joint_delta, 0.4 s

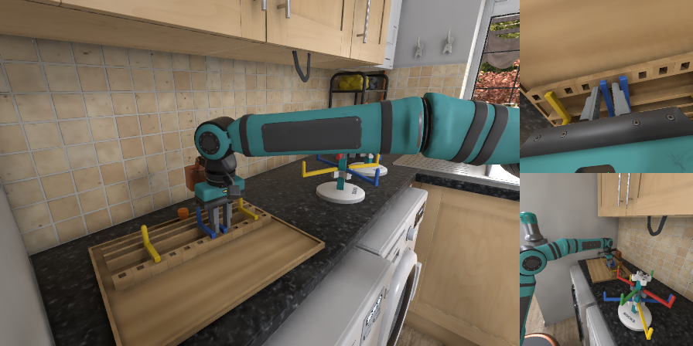R joints -43 19 77 -3 79 30, 661 542 47, 10 2 -100, -22 97 0, 22. Base. Camera 132 698 363, 85 -43 -31, -46 -89 -2

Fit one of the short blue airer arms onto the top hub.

R501500502500498499500 B500500500
